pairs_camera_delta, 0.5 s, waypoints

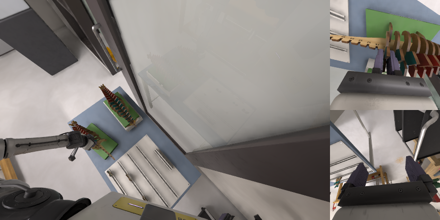R 317 572 565, -14 61 78, 60 68 -42, 94. L -478 220 779, 0 37 93, -81 -54 21, 13. Camera 981, 0 -37 -93

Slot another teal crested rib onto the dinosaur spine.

R: position x=+0 y=+0 z=+0 | L: position x=+28 y=+5 z=-61 rotation rx=-0.6 ry=+1.9 rz=+6.5
